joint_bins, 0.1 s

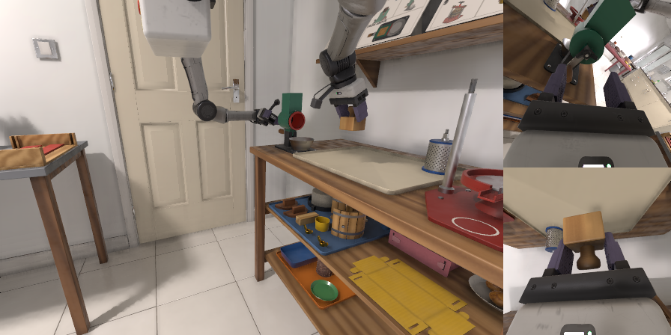R joints 66 59 -97 117 37 -58 -114, 486 -275 905, 48 5 -88, -15 99 -2, 52. L joints 6 13 10 80 102 -97 -62, 437 220 863, 8 -100 1, -86 -7 51, 62. Torso joints 407. Base. Camera -23 -861 953, 29 91 -29, 95 -30 0

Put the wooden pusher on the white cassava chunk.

132 118 131 134 131 112 135 115 128 128 128 128 128 128 128 169 128 128 128 128
